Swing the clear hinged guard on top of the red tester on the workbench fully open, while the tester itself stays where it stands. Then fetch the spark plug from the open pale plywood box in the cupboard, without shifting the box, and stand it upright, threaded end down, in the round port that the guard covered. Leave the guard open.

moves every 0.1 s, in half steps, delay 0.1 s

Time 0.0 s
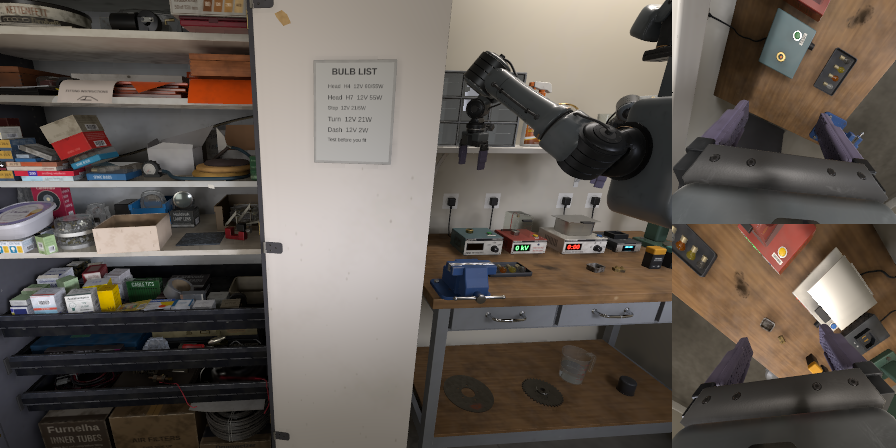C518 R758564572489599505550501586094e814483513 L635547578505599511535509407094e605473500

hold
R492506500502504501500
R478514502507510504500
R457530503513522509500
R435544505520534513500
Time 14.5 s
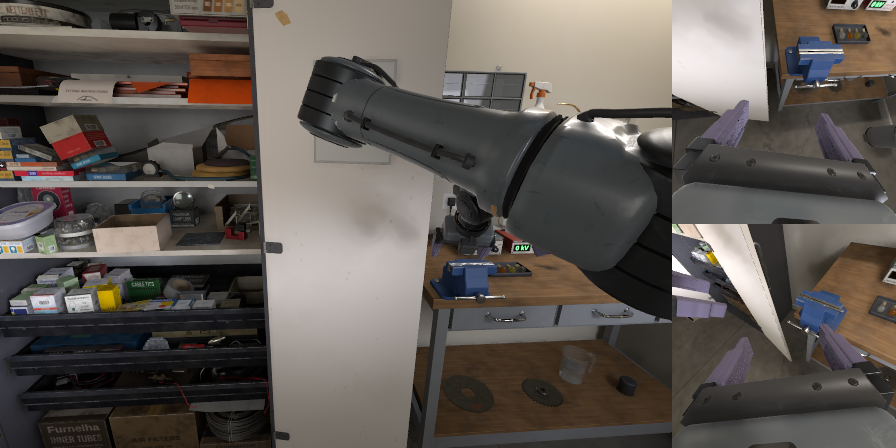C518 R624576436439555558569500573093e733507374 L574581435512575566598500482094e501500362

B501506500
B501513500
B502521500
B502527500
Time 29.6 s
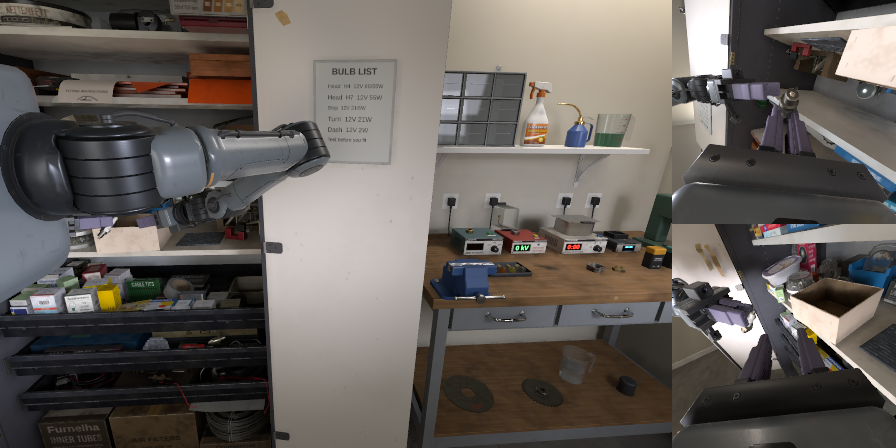C518 R364576477407525526528504596037e484520422 L347573469578509562438504578010e237529391

R515480409505464519500e534528470 L533498431507566494500e513496519
R514482413507466517500 L527498439507558494500e517498526
R509486433506474513500 L519500456505542497500e517498525
R505492457503482510500 L512500474502526499500
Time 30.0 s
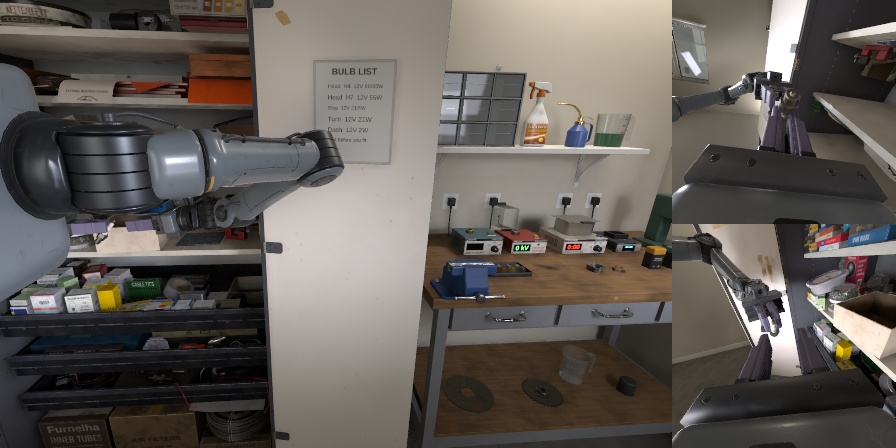C518 R367572457401511501501501600037e491524416 L354573454598501519481501598010e239528395

R503496479 L505500488500512500500
hold
R500500500
hold
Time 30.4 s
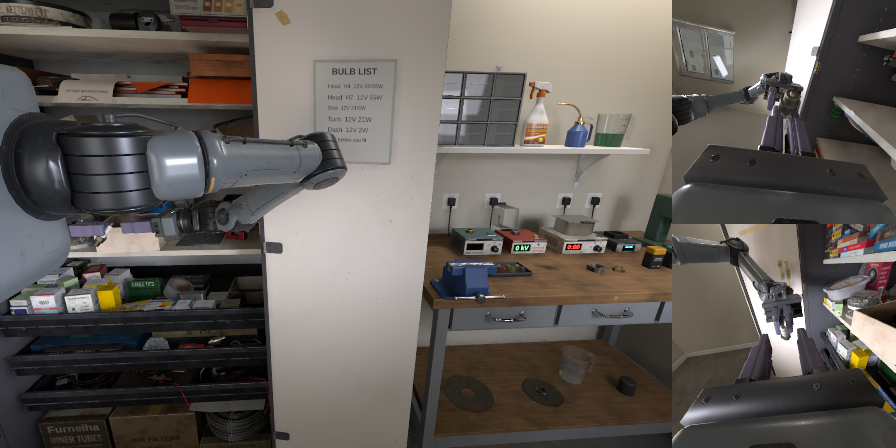C518 R368571451400507493493500600037e492525415 L356573450600501508492500600010e241528397

R496500501
R485500500
R472502497
R460504496498498501500
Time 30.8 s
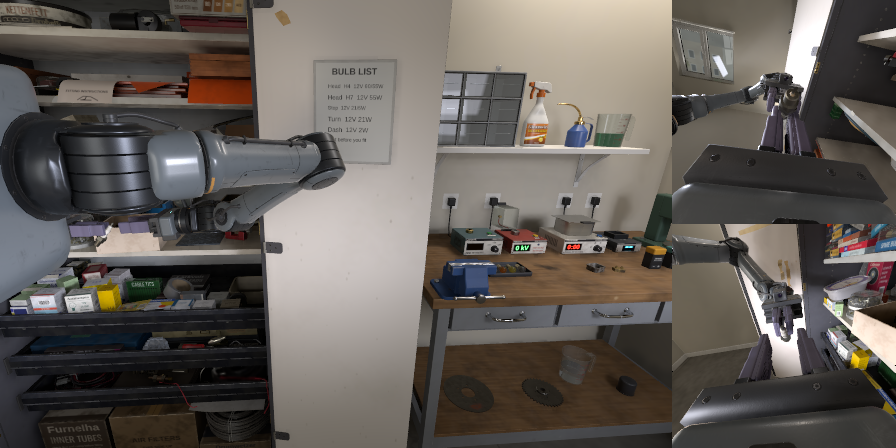C518 R366571451400507493493500600037e491525416 L356573450600501508492500600010e241528397

R456504497
R458502497501500502500
R468502496
R483502498
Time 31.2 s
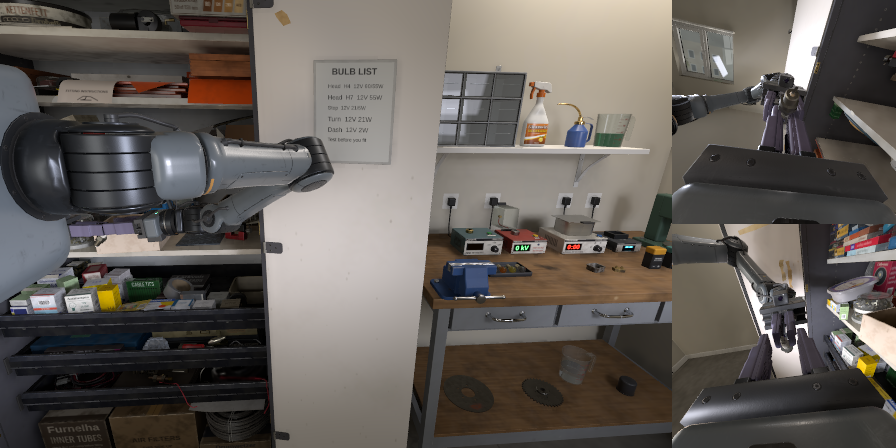C518 R357571450400506492492500600037e485527421 L356573450600501508492500600010e241528397

hold
hold
R500500500500500500463
hold
hold
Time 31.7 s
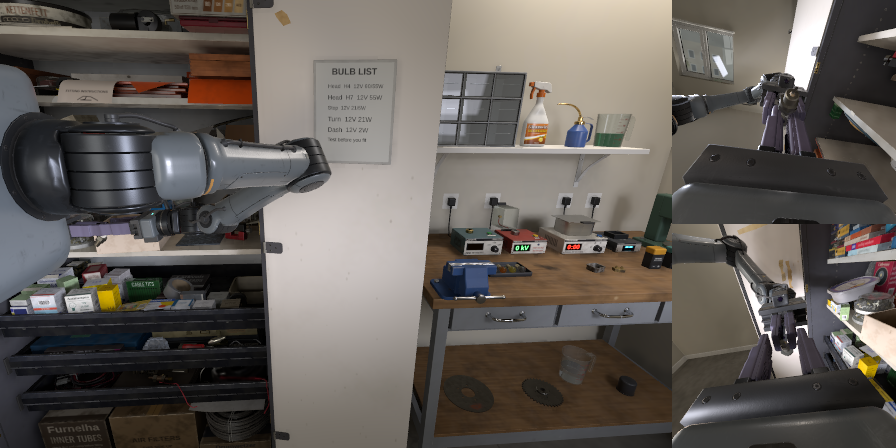C518 R356571450400506492492500600037e484528422 L356573450600501508492500600010e241528397

hold
hold
hold
hold
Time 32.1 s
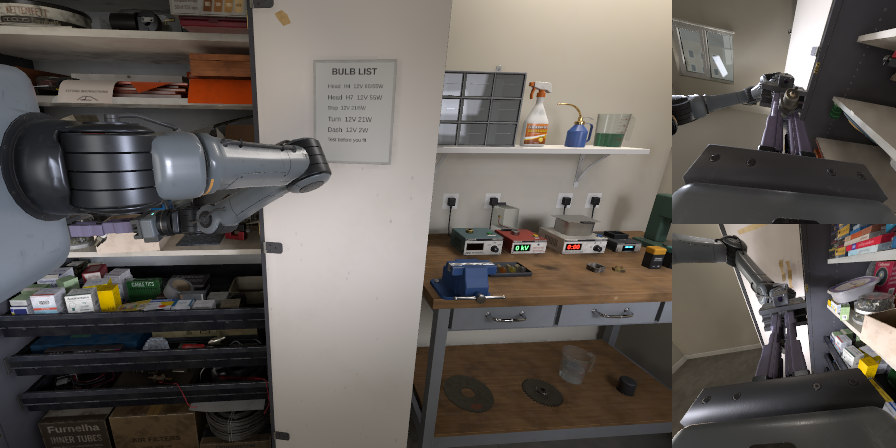C518 R356571450400506492492500600010e484528422 L355573450600501508492500600010e241528397

hold
L502500499500500500524
hold
hold
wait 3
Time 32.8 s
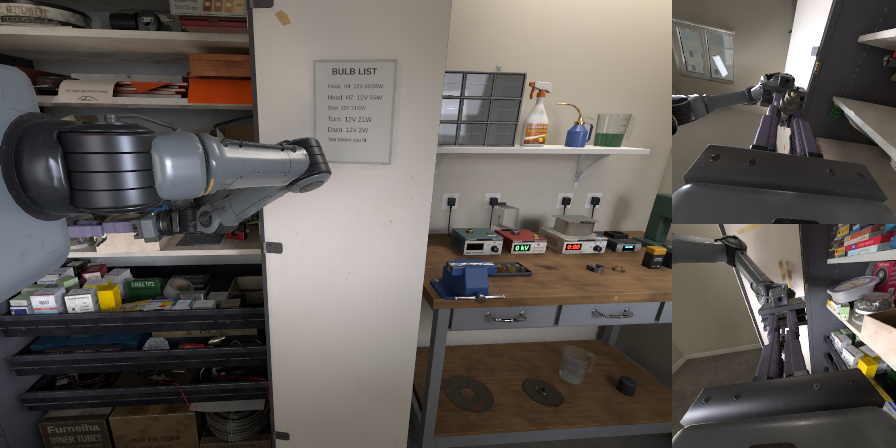C518 R356571450400506492492500600009e484528422 L356573450600501508492500600028e241528397

hold
hold
R506500500 L490500501
R515500502 L475500498
R522500505499502498500 L461500500500498500500
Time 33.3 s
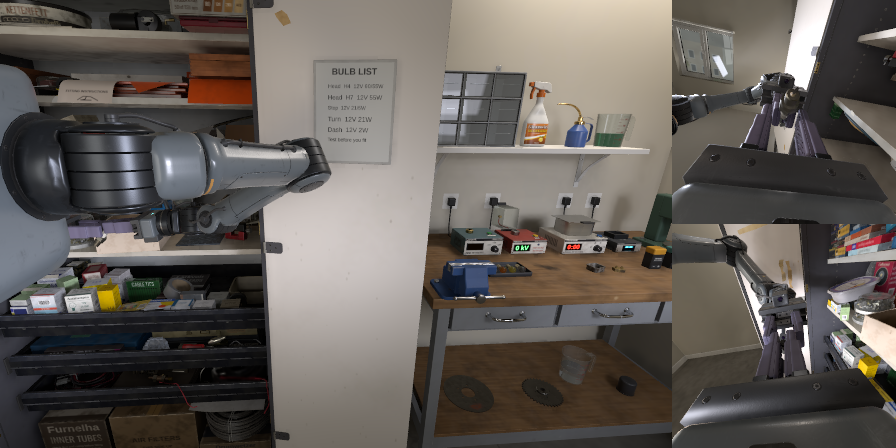C518 R356571450400506492492500600009e484528421 L355573450600501508492500600034e241528396

R525502508497506495500 L447502504499494502500
R525506518493518489500e522484482 L455508516492484510500
R523512531490532484500e526478481 L476516535486470518500
R523518539488540478500 L496520549483460523500
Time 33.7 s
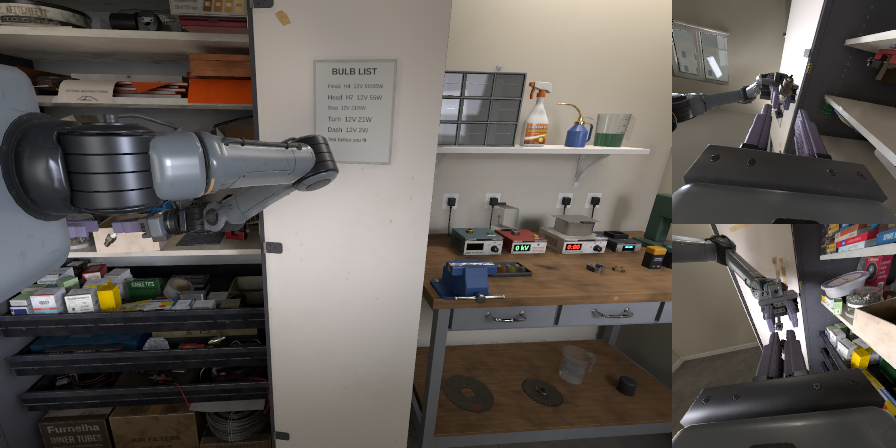C518 R361572452401510499499503600009e488526418 L345573452599504514486502599034e236527389

R526520543485544473500 L501522551481458524500
R526522545485548473500 L499522552481458524503
R528522544485548473500 L497524552482456525500
R530522542485548473500 L497522550482456525500
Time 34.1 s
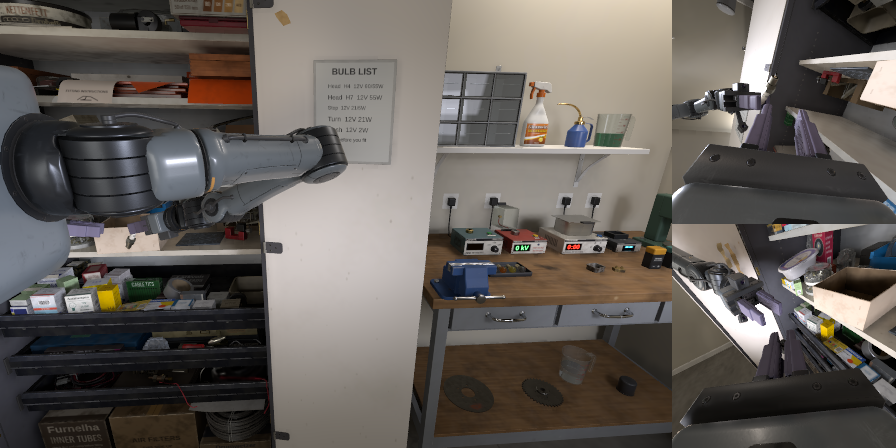C518 R367577462409530528533511594009e492521415 L345578463588525541455510589034e235523389

R530520544484548471500 L494522549482456525500
R530520542482548472500e466458530 L494522547482456525500e533470547
R531520539484548471500e454452537 L494522547482456525500e544464559
R533522539485546473500e441454543 L492520548482458525500e554462564
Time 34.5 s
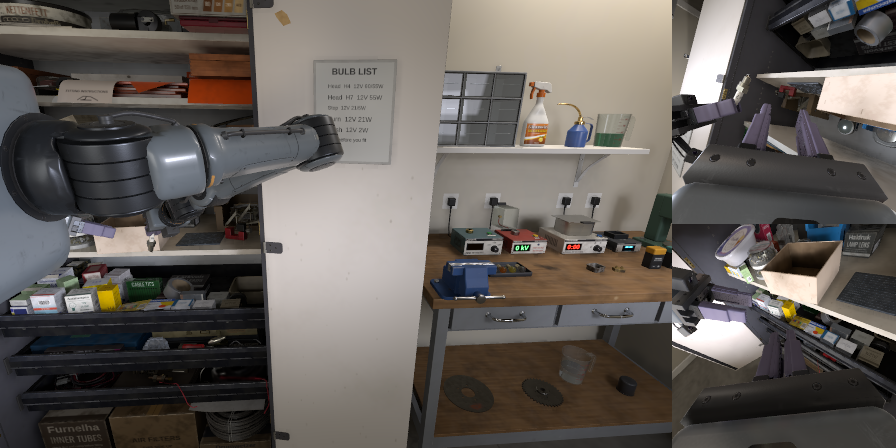C518 R373581471433552552566511574009e489515418 L344583473564547562427510568037e240519396

R533520537485546475500 L491520544482458525503e565466566
R527512530488540478500 L493514537485464521500e565470559
R518508522492528484500 L494510524490474515500e553480544
R511506510495516489500 L497506513494484508500e533484524
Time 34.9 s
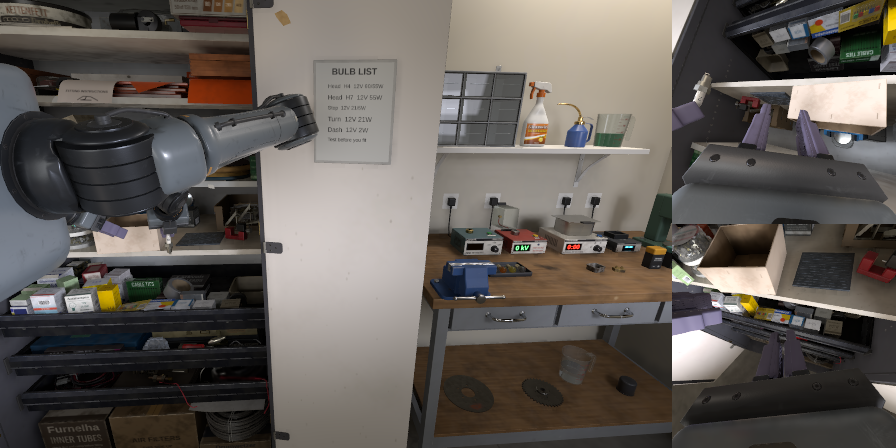C518 R380585479463568564588503548009e475506426 L342587483534564569409503542037e253512409

L499502504e515490510
Le502498501
hold
hold
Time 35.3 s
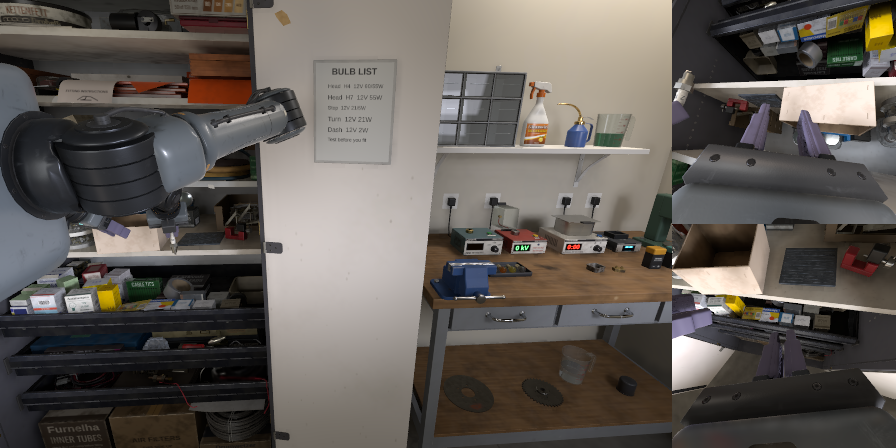C518 R382586480471571565591500541009e470504429 L342588485527566570406500535040e257509413

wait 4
L502502499
hold
hold
hold
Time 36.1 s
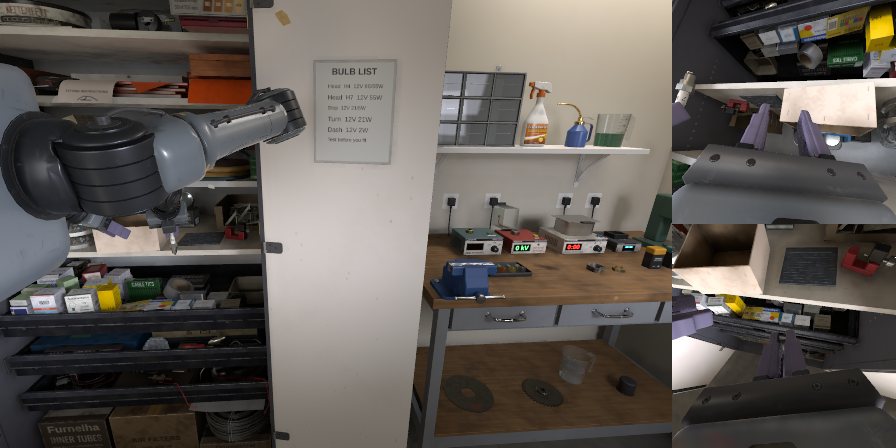C518 R382586480471571565591500541009e471504429 L342588485527567570407501535040e257510413

B498497500
B495491500
R502500499 B489481500
B484471500
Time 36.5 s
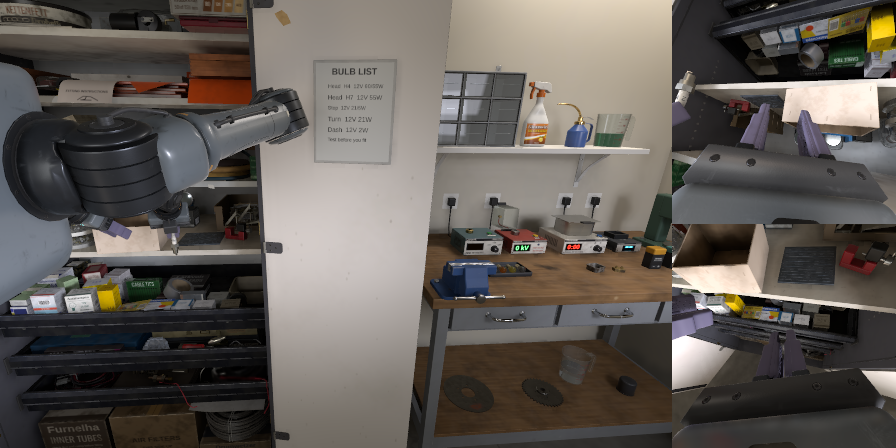C518 R384586479471571565591500541009e472504428 L344588483527567570407500536040e259510412

B479463501
B475456501
B471450501
B469446500
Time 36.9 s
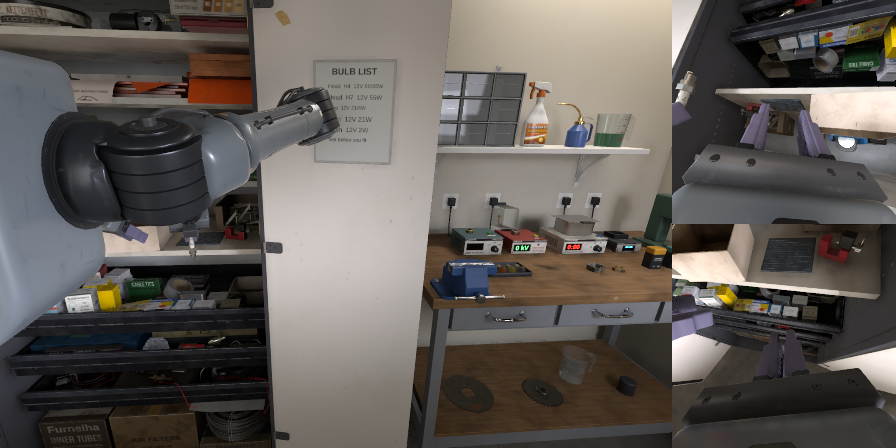C518 R402586470471571564591500541009e488504421 L362588475527567570406501535040e275510404

B468444500
B468444501
L498500501501500502500 B468445501
B470448501
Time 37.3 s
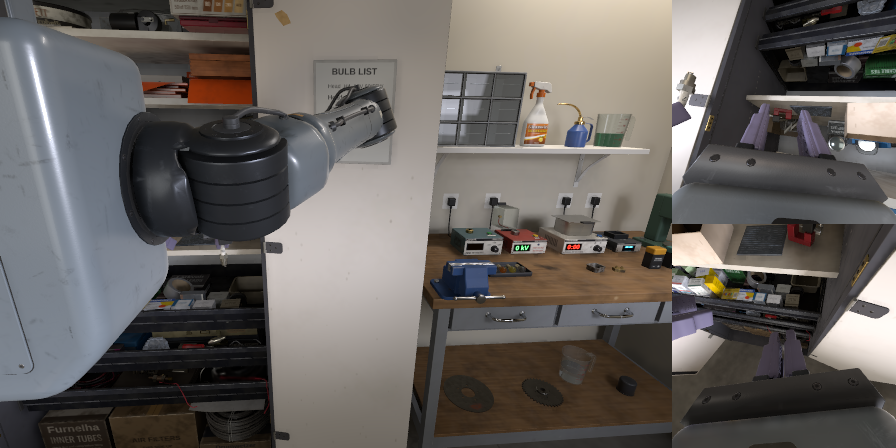C518 R428586458471571564591500542009e514504409 L388588463527567570406500535040e300510392

B473454501
B477460500
B481467500
B486476500
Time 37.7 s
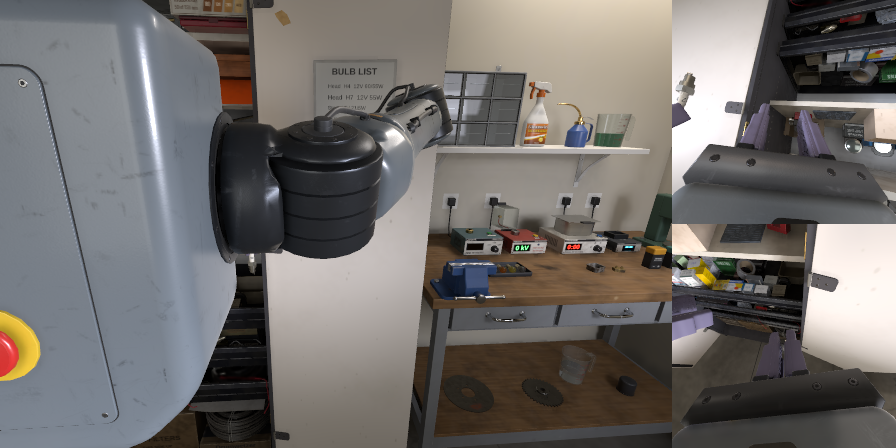C518 R448586448471571564591500542009e535504399 L409588453526567570406500535040e322510381

B492486500
B497494500
B499496500
B499491500
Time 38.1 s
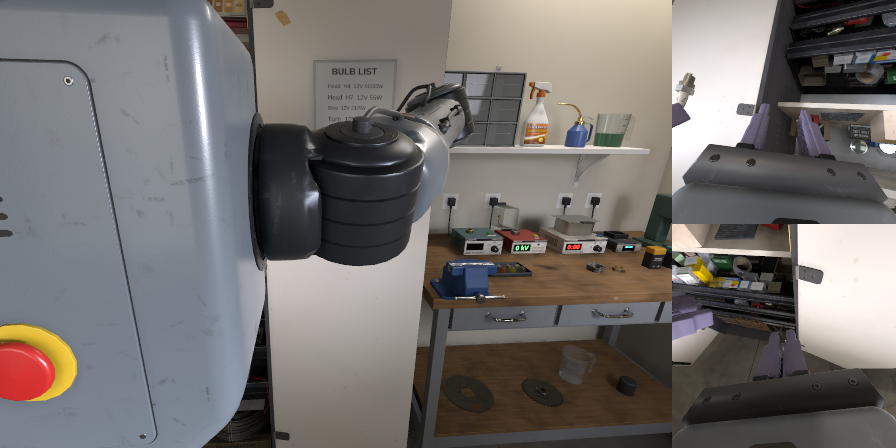C518 R454586445471571564591500542009e543504395 L414588450526567570406500535040e330510378

B498483500
B496476500
B495470500
B494464500
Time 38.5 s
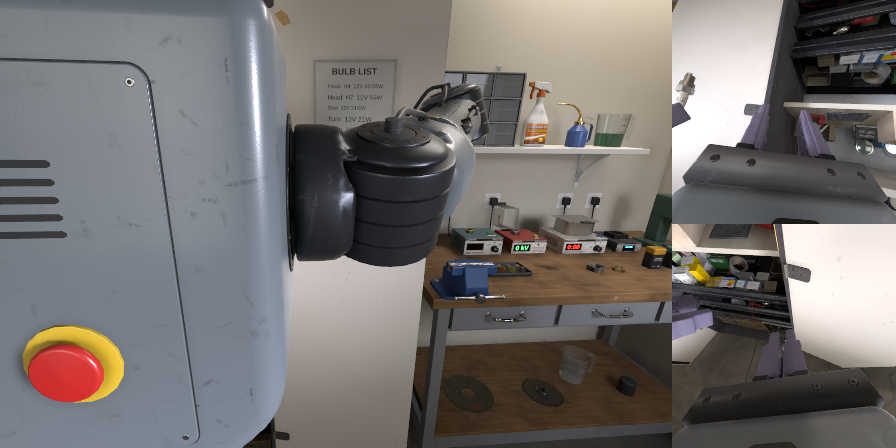C518 R462586445471571564591500542009e550504395 L422588450526567570406500535040e337510377

B493458500
B493453500
B492448500
B491444500
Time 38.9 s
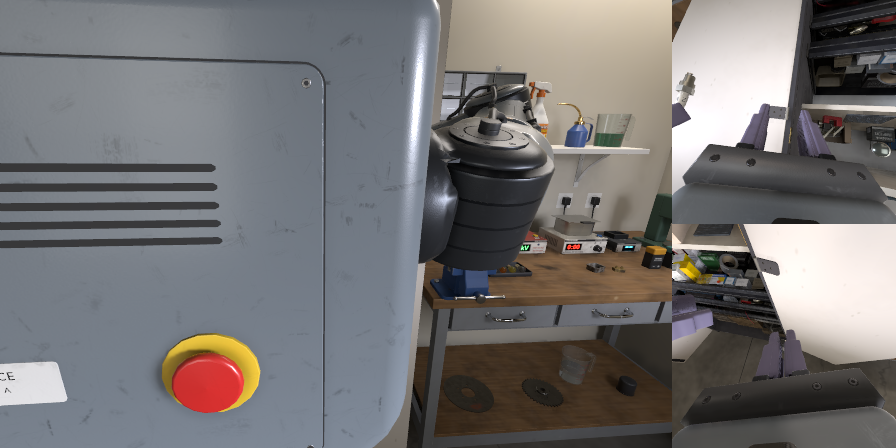C518 R481586444471571564591500542009e568504393 L442588448526567570406500535040e355510376

B491440499
B490437499
B490434500
B490432500
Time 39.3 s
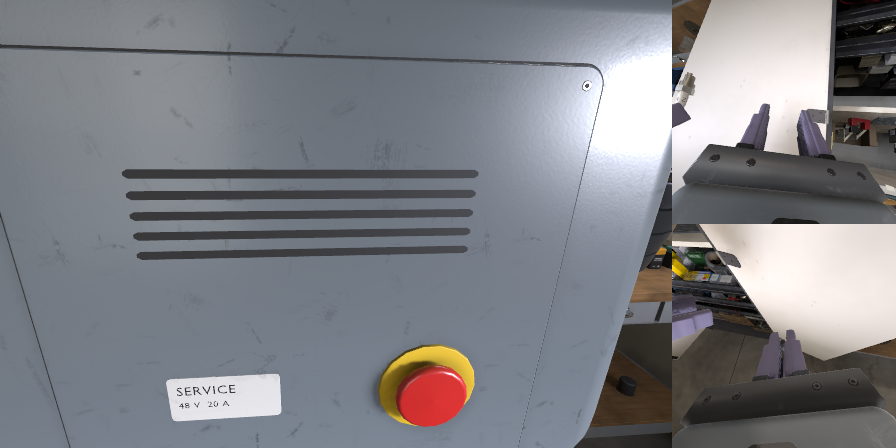C518 R509586442471571564591500542009e595504391 L469588446526567570406500535040e381510374

B489431500
B489430499
B489430499
B489430500
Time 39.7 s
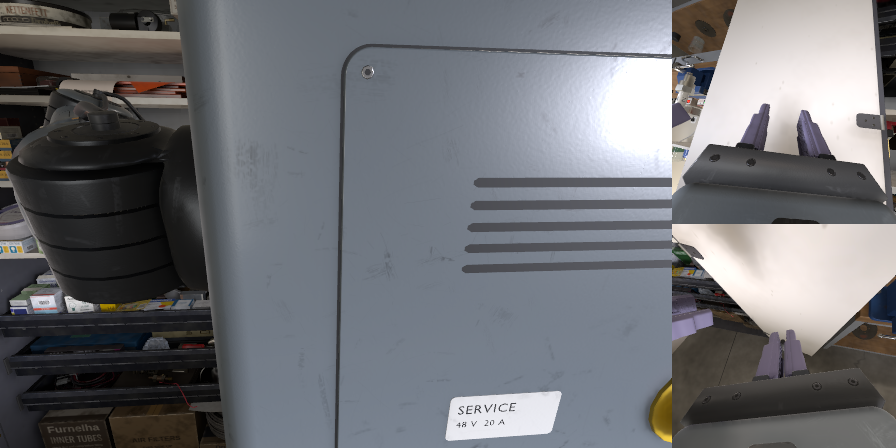C518 R540586439471571564591500541009e625504389 L501588444526567570406500535040e412510372

B489431500
B490432500
B490435500
B490438500
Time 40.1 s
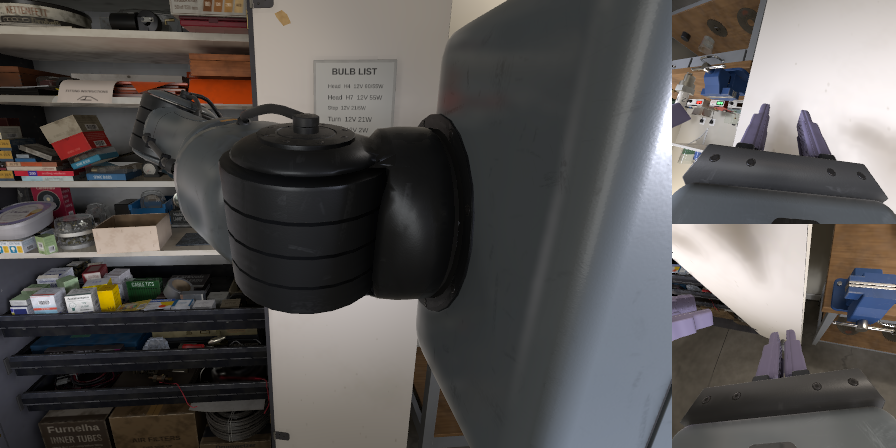C518 R571586437471571564591500542009e657504387 L532588442526567570406500535040e443510370

B491441499
B492445499
B492450500
B493455500
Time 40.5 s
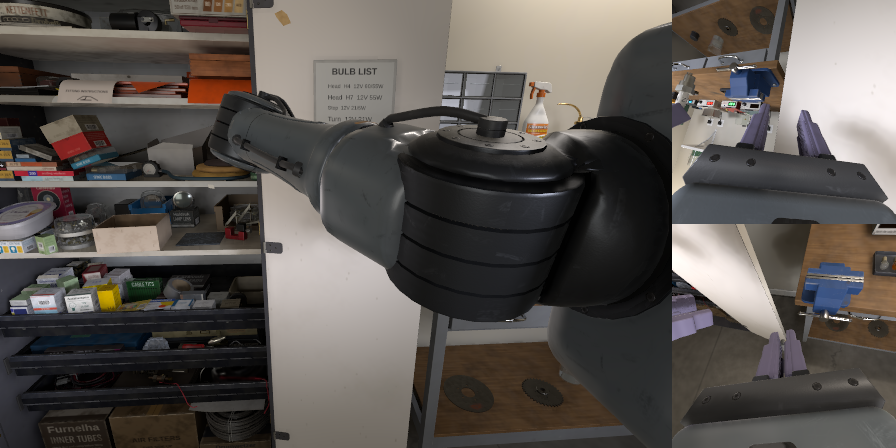C518 R597586436471571565591500541009e683504385 L558588440526567570407500535040e470510369

B494460500
B495466500
B496472500
B496478500
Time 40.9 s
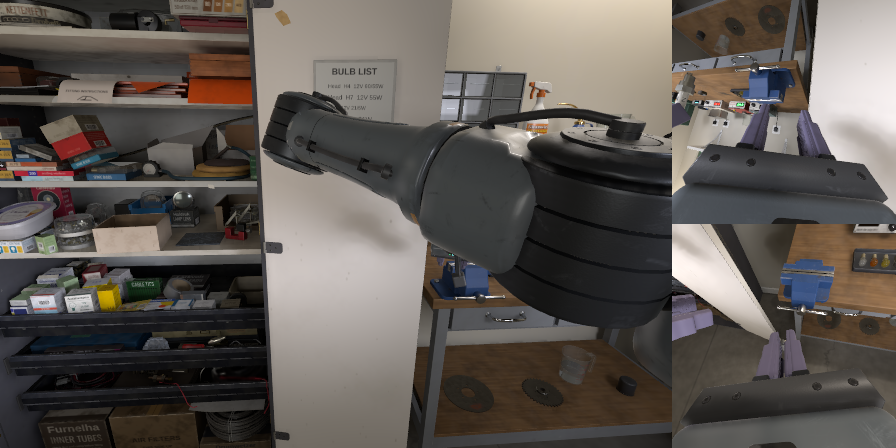C518 R614586434471571564591500541009e702504383 L575588439526567570406500535040e489510367

B497485500
B499492500
B501497500
B503495500
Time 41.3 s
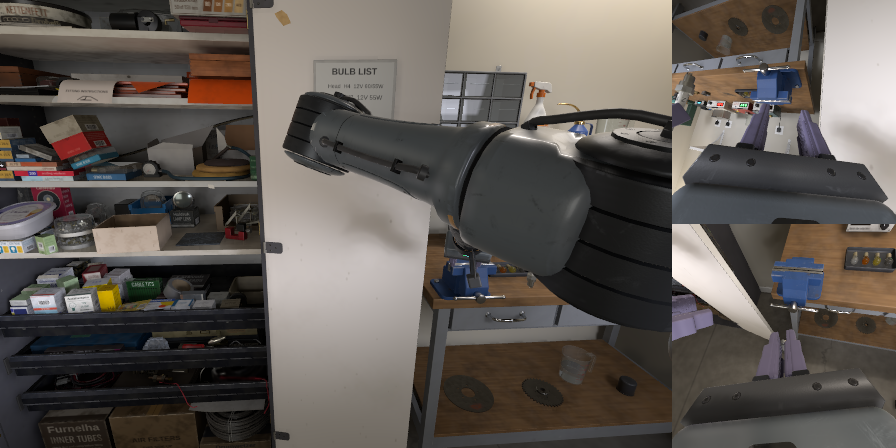C518 R620586434471571564591500541009e709504383 L581588438526567570406500535040e496510367

B507489500
B512482500
B517475499
B521469499
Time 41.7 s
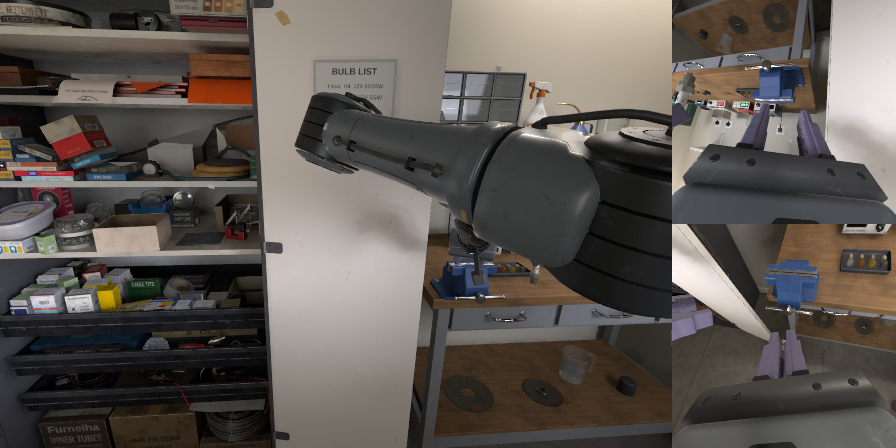C518 R625586438471571565591500541009e713504386 L586588443526567570407500536040e500510370

B525464500
B528459500
B531454500
B533451500
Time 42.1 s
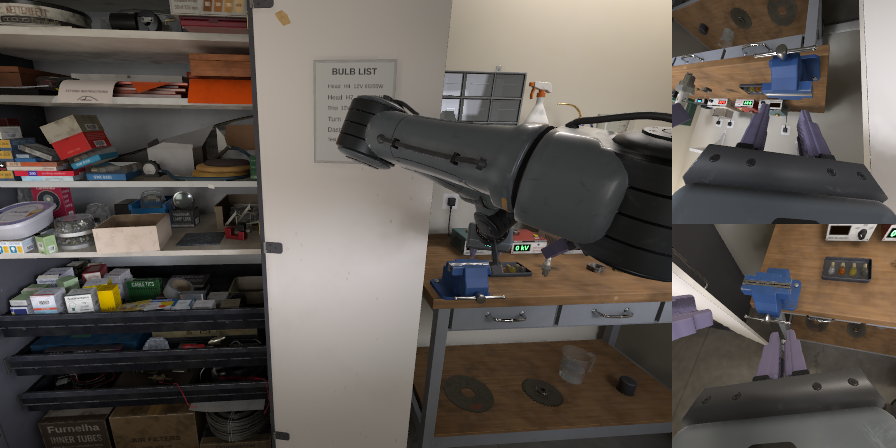C518 R641586451471571565591500541009e728504398 L601588455526567570407500536040e515510382

B535448500
B537445500
B538444500
B539443500
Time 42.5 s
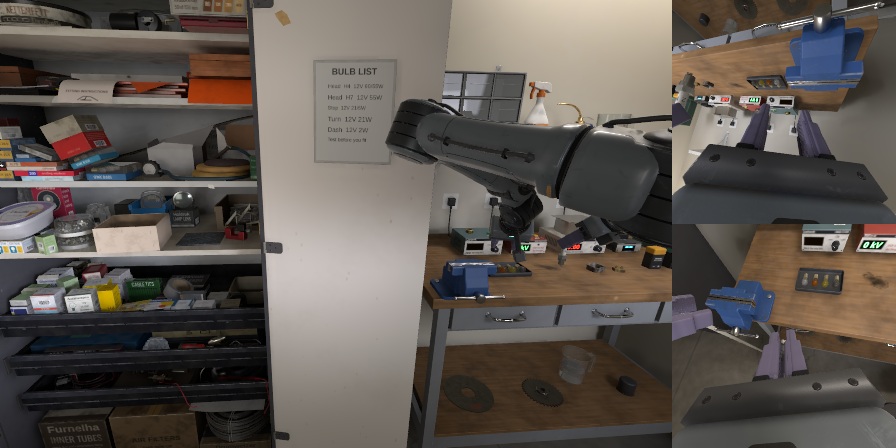C518 R663586468471571565591500541009e749504415 L624588473526567570407500536040e536510399

L500500500 B539442500
B539443500
B538444500
B536447500
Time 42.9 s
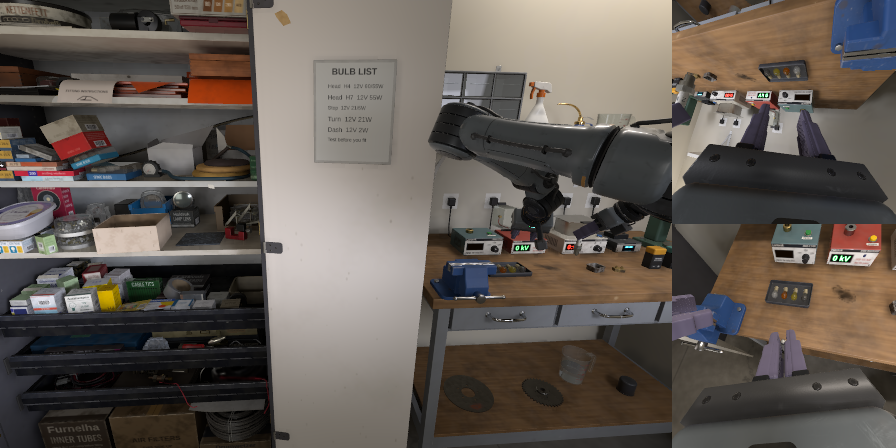C518 R688586488471571565591500541009e774504434 L648588492527567570407500536040e561510418

B534450500
B532453499
B529457499
B526462500
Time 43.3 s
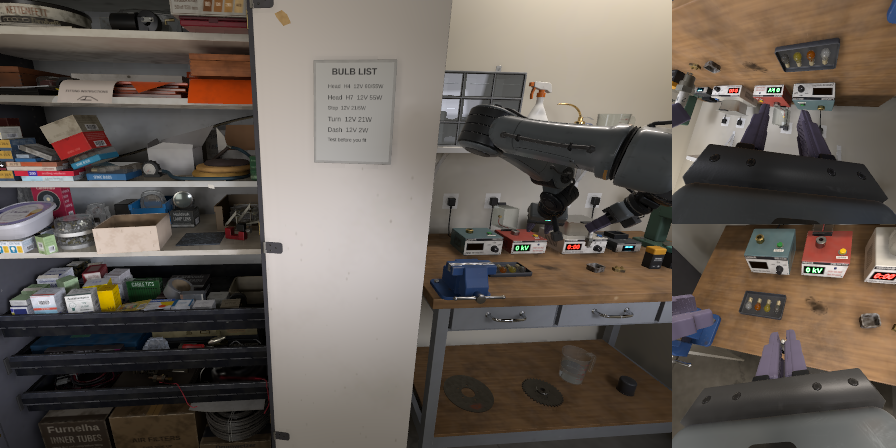C518 R709586504471571565591500541009e795504451 L669588509527567570407500536040e582510436

B523468500
B519473500
B514479500
B509486500
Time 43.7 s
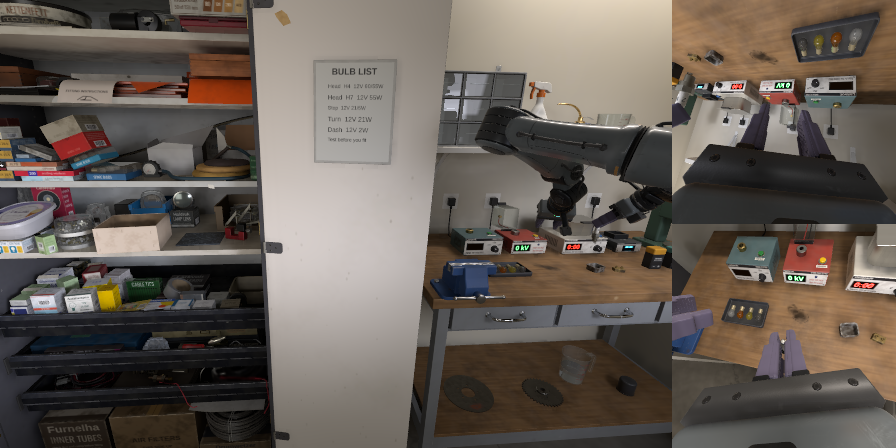C518 R722586515471571565591500541009e809504463 L682588520527567570407500536040e596510447

B505492500
B505497500
B514498500
B529496500
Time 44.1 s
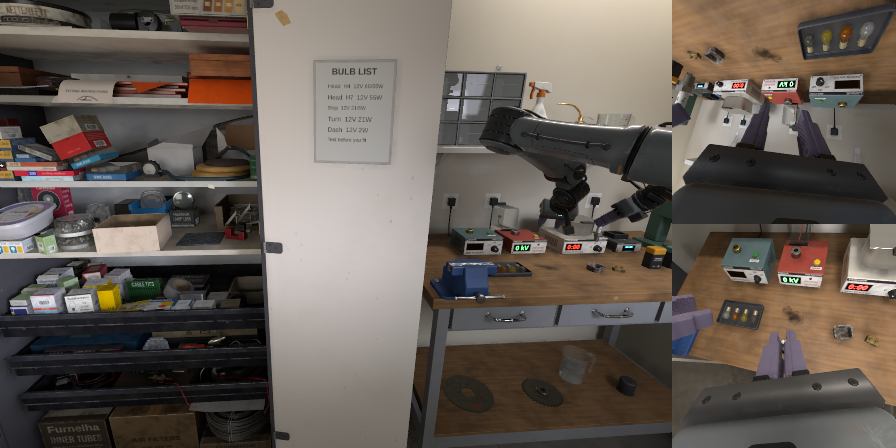C518 R724586517471571564591500541009e813504466 L685589522527567570407500536040e600510451

B543493500
B550491500
B549491500
B541493500
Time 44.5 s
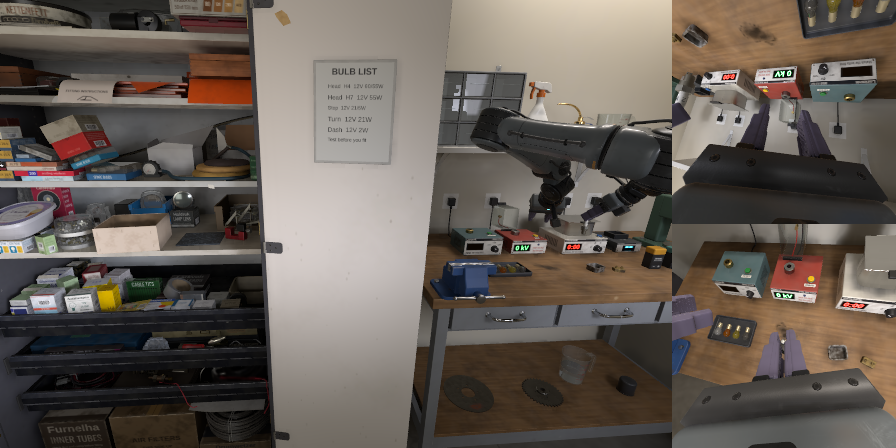C518 R726586537471571565591500541009e814504483 L686588542527566570407500536040e601510467

B529495500
B514498500
B510499500
B520498500
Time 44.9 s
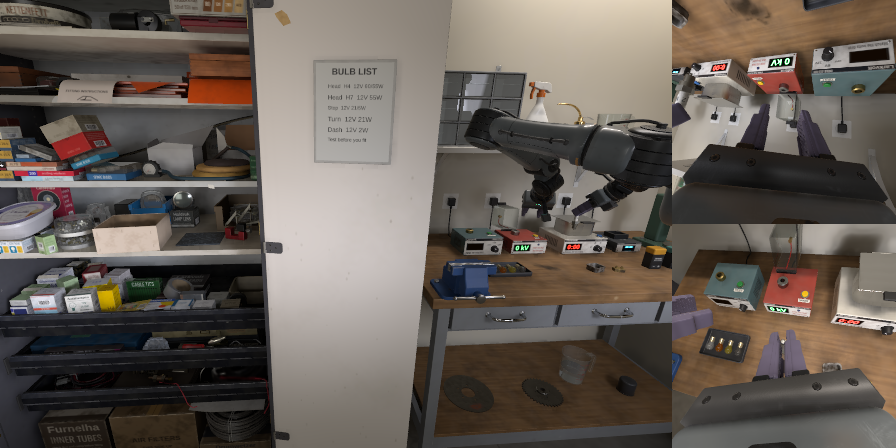C518 R727586549471571565591500541009e816504497 L687588553527567570407500536040e603510481

B535496500
B543495500
B539496500
B527497500
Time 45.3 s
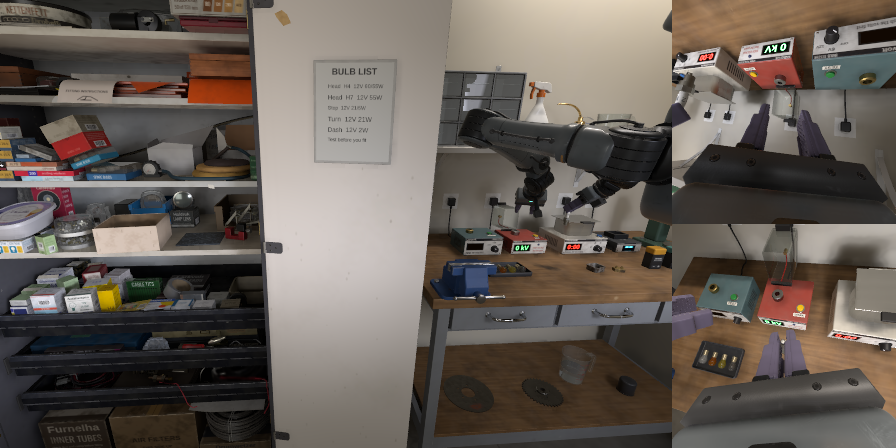C518 R727586564471571565591500541009e816504510 L688588569527566570407500536040e603510494

hold
hold
hold
hold
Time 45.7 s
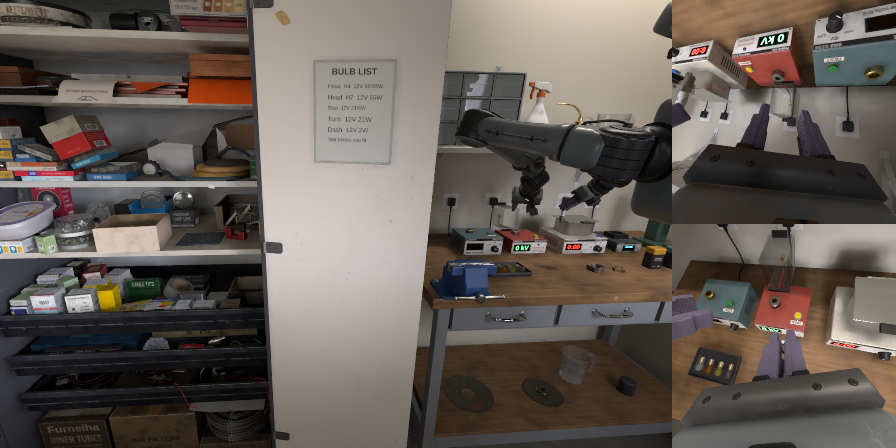C518 R727586568471571564591500541009e816504517 L688588572527567570407500536040e603510501

hold
hold
hold
hold
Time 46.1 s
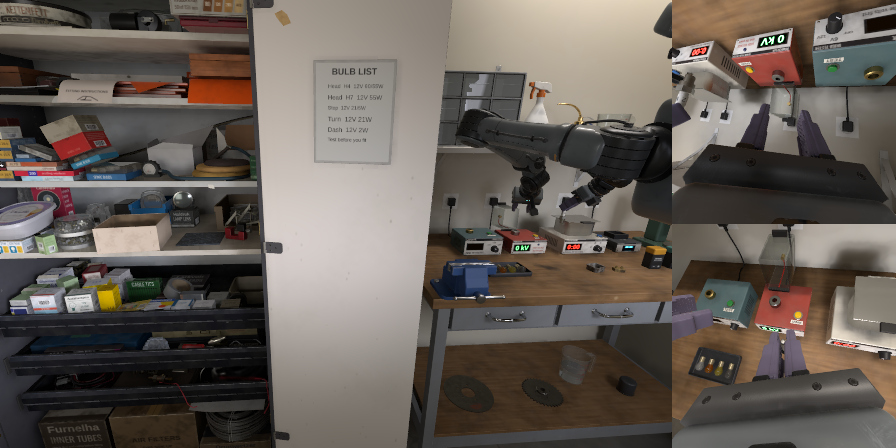C518 R727586568471571565591500541009e816504516 L688588572527567570407500536040e603510501

R491506513 L497504505500506500500
R480516526 L493508512498514501500
R461528548 L485514523497526503500
R449538565 L481518530497538503500
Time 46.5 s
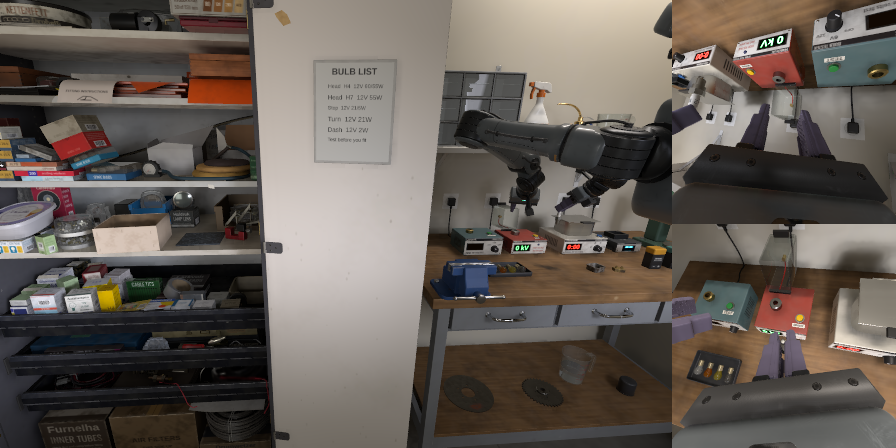C518 R724589572471571564591500541009e814505518 L687590574531567567410500543040e602510500

R443542573 L476522533497542503500
R446540568e431528527 L478520533496540501500e498504499
R460530552 L484516525496530501500
R474518536 L491508515498520501500
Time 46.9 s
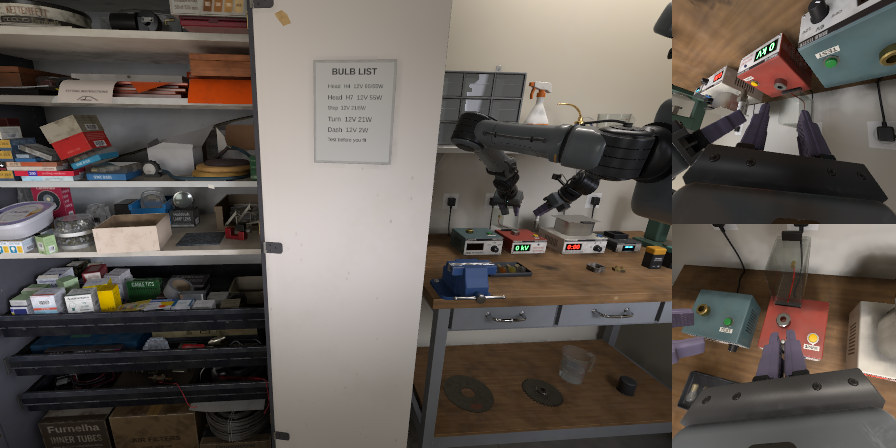C518 R713597587471571564591500541009e800512524 L682594581548570553426500567040e599512498

R488510516 L497506505
hold
hold
hold
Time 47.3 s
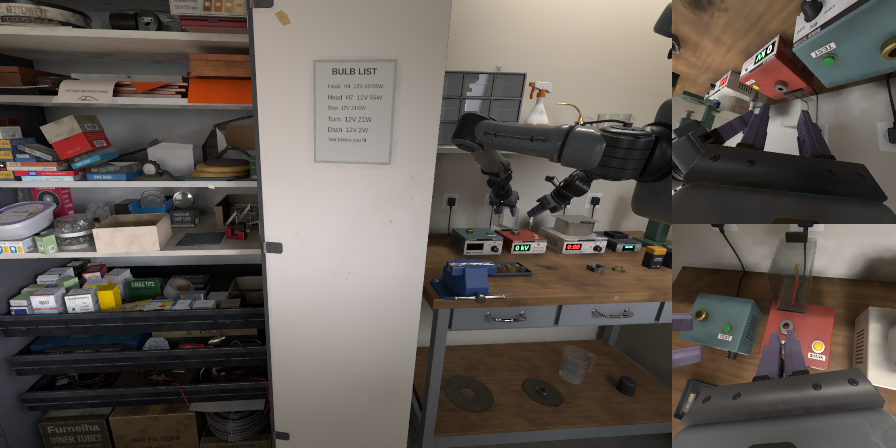C518 R710599590471571565591500541009e795514526 L682595583551570549430500572040e600513499

hold
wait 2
R497500511503500505500
R494502524507500511500
R491506537511500518500
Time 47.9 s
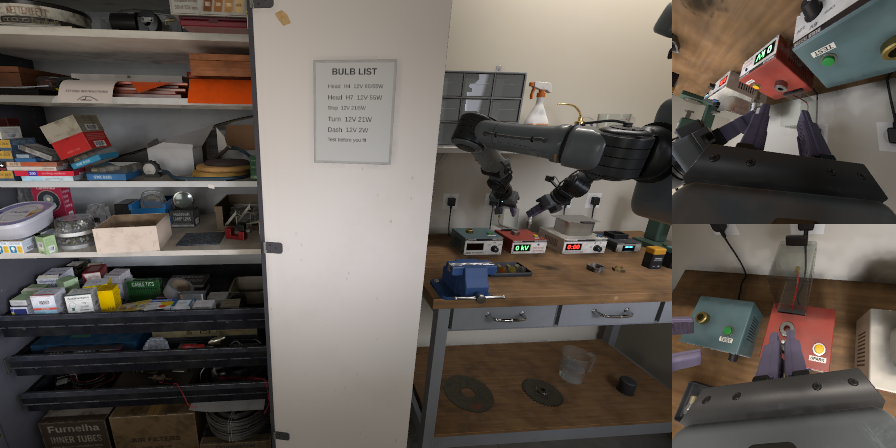C518 R710599592469569566591501541009e795514526 L682595583551570550430500572040e600513499

R487506545516500523500
R488508540515500519500
R493510529510500514500
R496512518 L500500500
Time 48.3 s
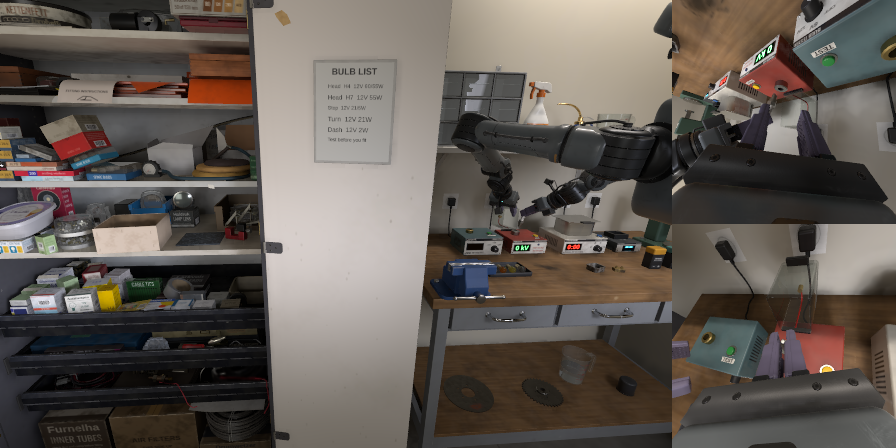C518 R707601600461557572590510541009e797521526 L682595583551570550430500572040e600513499

R498514509503500503500
R497514503
R499514502
R499510502
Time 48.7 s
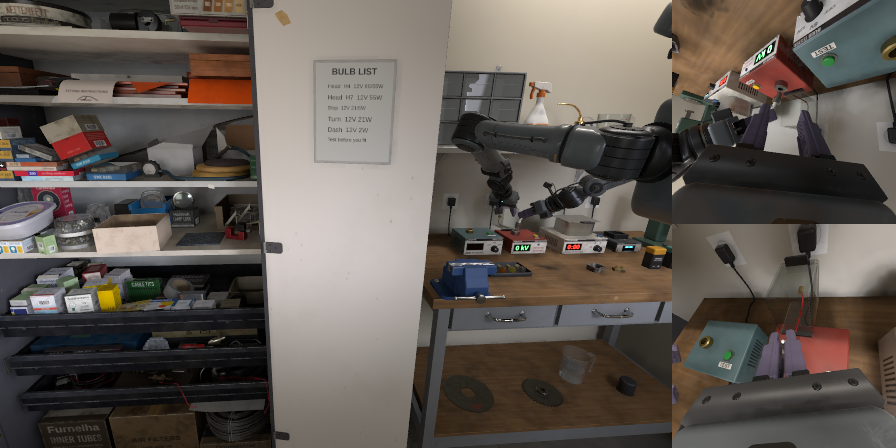C518 R707604602459555573590511542009e796524526 L682595583551570550430500572040e600513499

R500508500
R499508498
R500506500
R500504500
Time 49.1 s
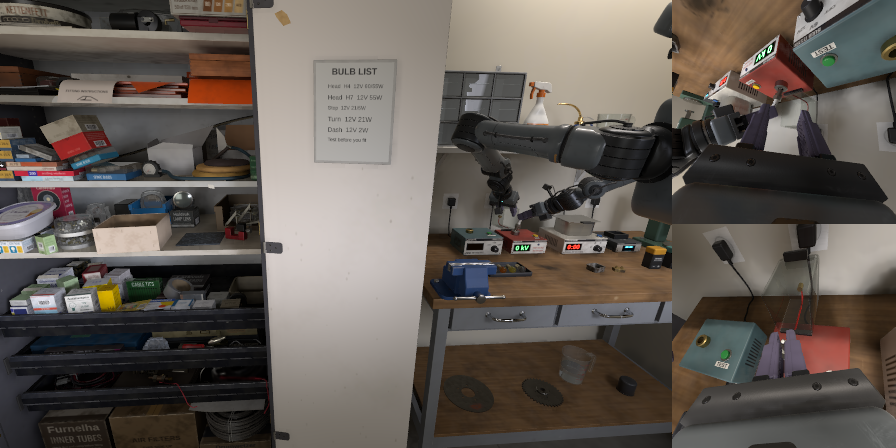C518 R707606602459555573590511542009e795526526 L682595583551570550430500572040e600513499

R502502499
R503502497
R503502497
hold
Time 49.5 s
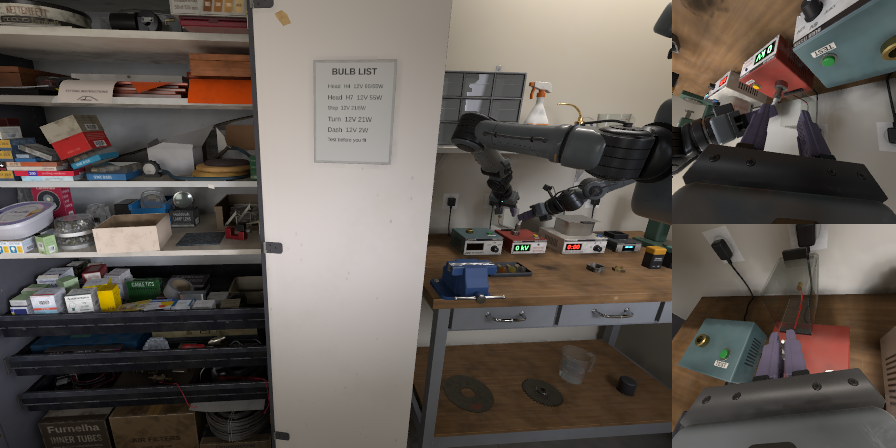C518 R707607602459555573590511542009e795526526 L682595583551570550430500572040e600513499

R503504497
R501504498497500497500
R498504501494500491500
R493502506490500486500
